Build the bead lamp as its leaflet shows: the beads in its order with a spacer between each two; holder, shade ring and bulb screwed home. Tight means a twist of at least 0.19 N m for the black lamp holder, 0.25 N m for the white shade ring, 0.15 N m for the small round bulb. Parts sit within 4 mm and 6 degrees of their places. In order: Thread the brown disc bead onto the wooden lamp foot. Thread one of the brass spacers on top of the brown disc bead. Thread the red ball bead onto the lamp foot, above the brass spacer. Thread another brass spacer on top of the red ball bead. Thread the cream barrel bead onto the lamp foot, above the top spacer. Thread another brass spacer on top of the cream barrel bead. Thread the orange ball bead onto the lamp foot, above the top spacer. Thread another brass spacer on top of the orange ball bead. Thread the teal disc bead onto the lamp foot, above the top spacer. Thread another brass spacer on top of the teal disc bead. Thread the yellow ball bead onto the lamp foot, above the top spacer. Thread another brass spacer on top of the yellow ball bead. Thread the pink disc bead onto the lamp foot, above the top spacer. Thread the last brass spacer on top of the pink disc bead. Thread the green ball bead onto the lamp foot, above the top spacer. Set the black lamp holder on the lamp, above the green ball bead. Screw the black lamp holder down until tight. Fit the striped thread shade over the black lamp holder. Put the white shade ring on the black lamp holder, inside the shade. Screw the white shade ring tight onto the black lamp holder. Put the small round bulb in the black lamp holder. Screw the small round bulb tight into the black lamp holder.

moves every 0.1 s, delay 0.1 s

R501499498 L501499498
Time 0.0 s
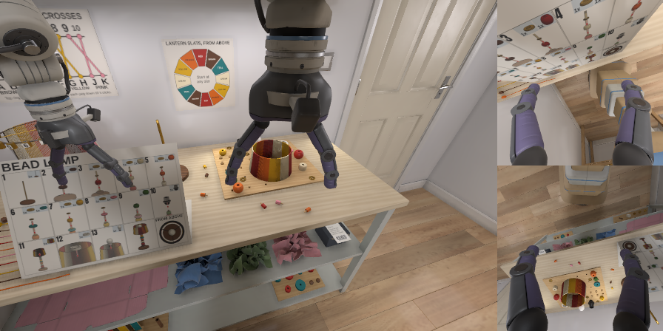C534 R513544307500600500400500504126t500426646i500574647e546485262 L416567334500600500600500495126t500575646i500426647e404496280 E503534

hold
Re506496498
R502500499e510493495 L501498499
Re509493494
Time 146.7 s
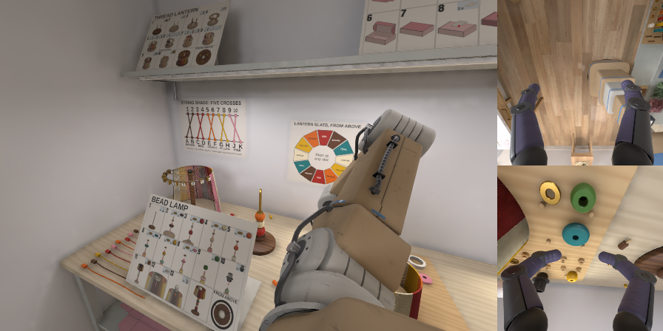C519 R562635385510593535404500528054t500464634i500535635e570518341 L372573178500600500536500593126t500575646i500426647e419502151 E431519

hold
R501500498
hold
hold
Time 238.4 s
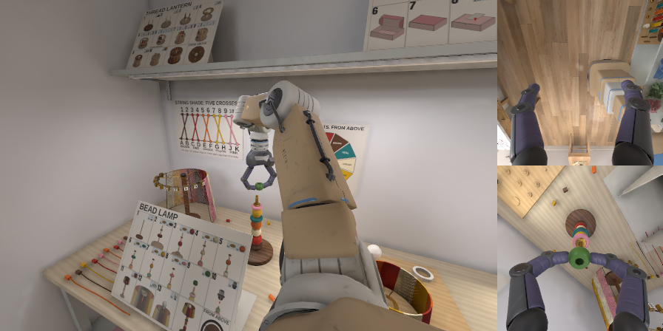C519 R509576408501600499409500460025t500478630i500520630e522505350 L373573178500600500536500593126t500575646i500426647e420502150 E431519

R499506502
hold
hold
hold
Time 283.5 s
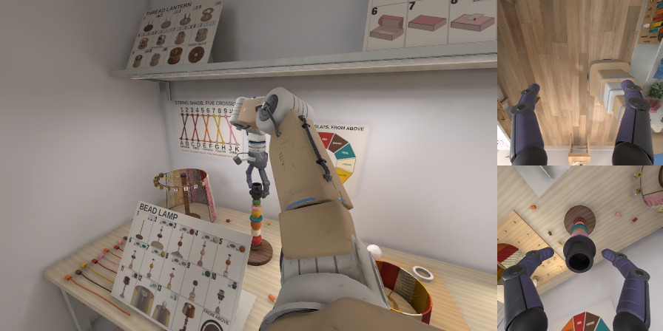C519 R507577409500600500452500588103t500437642i500558646e520508352 L372573178500600500536500593126t500575646i500426647e420503151 E431519

Ri500527487
Rt500491494i500513491
hold
R501497498
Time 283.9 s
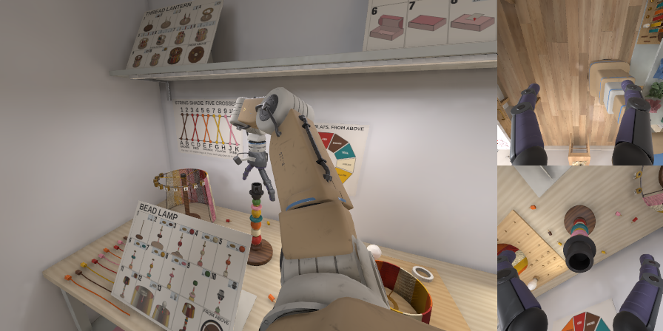C519 R507577409500600500453500588126t500400627i500599631e520508352 L373573178500600500536500593126t500575646i500426647e420503151 E431519

R501489498t500499499
R501479498i500501499
R505467495
R512459491500501500500
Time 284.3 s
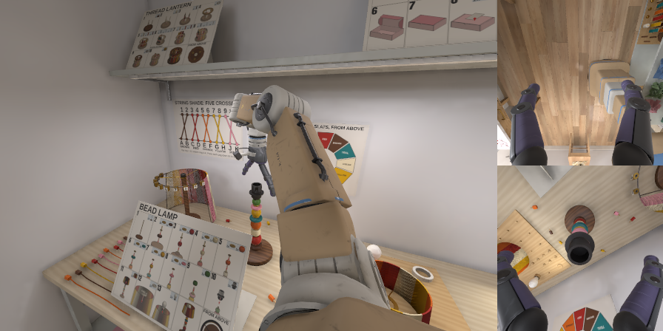C519 R508571409500600500453500588126t500399626i500602629e518506351 L372573178500600500536500593126t500575646i500426647e420503150 E431519

R525465483501502499500
R539481476502503497500e530473480
R547494474502504496500e544476479
R549502474501505495500e544484480
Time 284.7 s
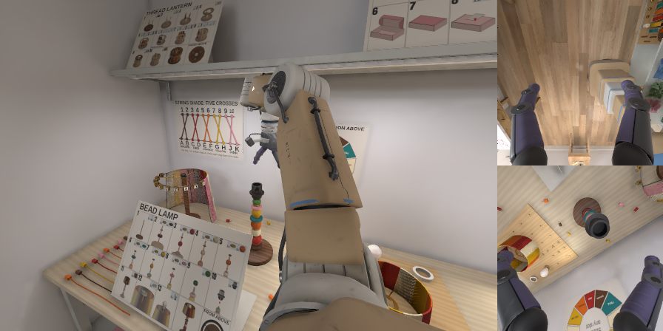C519 R520560402502600503456498590126t500399626i500602628e523497344 L373573178500600500536500593126t500575646i500426647e420502150 E431519

R548510475501505494500e542490481
R547515476501505494500e542496482
R545519478502505494500e540502485
R544522479502506494500e537505487
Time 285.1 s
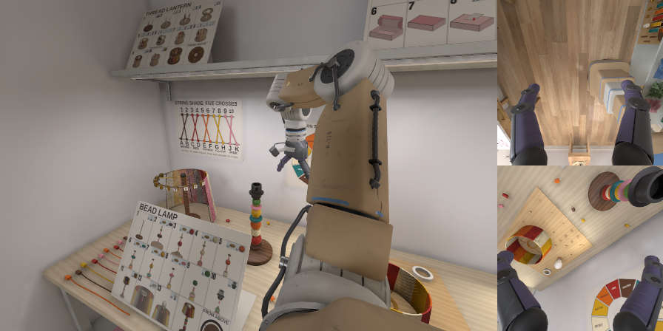C519 R538564394508600505461499592126t500399626i500602628e543492335 L372573178500600500536500593126t500575646i500426647e419503151 E431519

R543525479502506493500
R541526479502506493500
R540528477502506493500
R538527477501507492500
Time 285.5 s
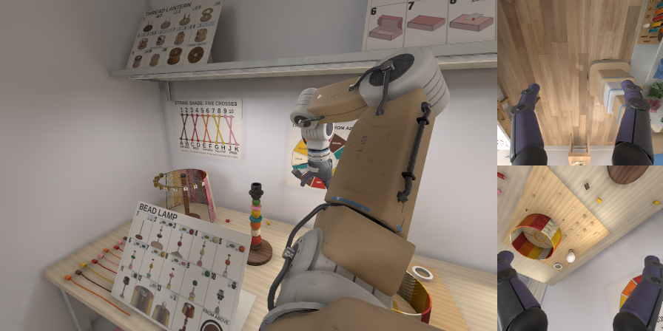C519 R559577385519598507471499596126t500399626i500602628e560496329 L372573178500600500536500593126t500575646i500426647e419503151 E431519

R538528474501508492500
R537527473502508492500
R536526471502508491500
R535525470501508491500e517512492
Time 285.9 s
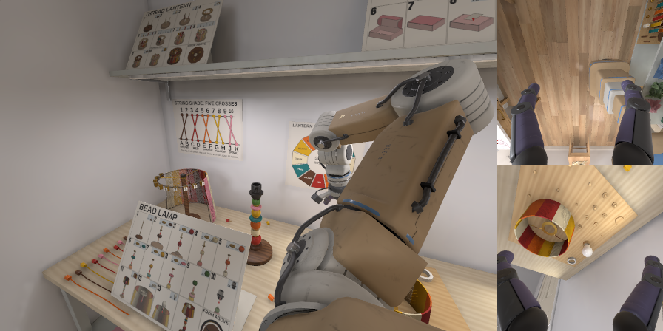C519 R575589374530595507482499598126t500399626i500602628e570501324 L372573178500600500536500593126t500575646i500426647e419503151 E431519

R535525468501508491500e521518492
R534524468501508491500e521521493
R532524468500509490500e511513498
R530526469500509490500e499502505
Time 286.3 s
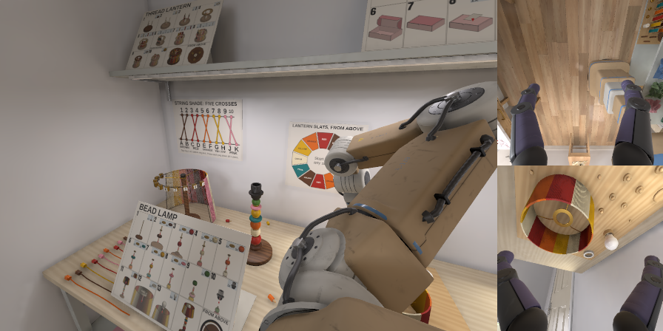C519 R590601361543590503494499600126t500399626i500602628e579508320 L372573178500600500536500593126t500575646i500426647e419503151 E431519

R524524475500506493500e495498508
R517521481500503496500e500504506
R510516489
R505511494
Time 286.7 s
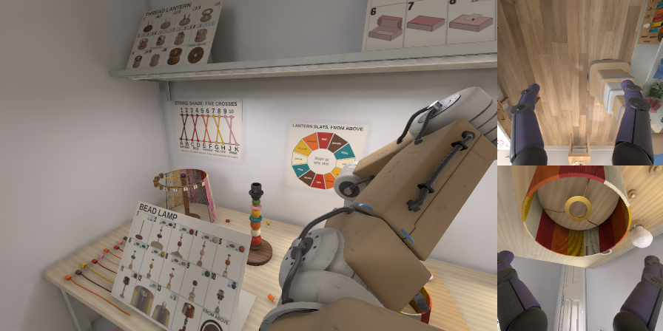C519 R599610352551586500502499600126t500399626i500602628e579510322 L372574178500600500536500593126t500575646i500426647e419503151 E431519

R502505497
hold
hold
hold
R500503499
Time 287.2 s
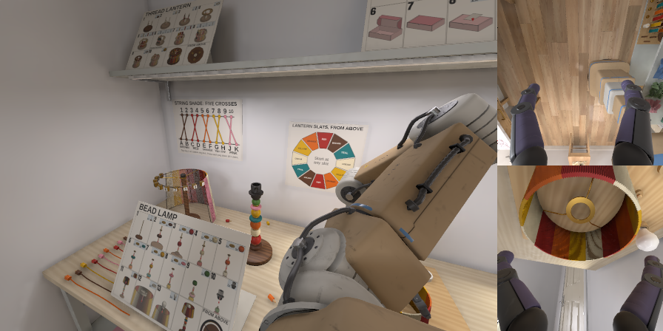C519 R600614351551586500502499600126t500399626i500602628e580511323 L372573178500600500536500593126t500575646i500426647e419503151 E431519

R500509498
R500515498
R500517499
R500514499
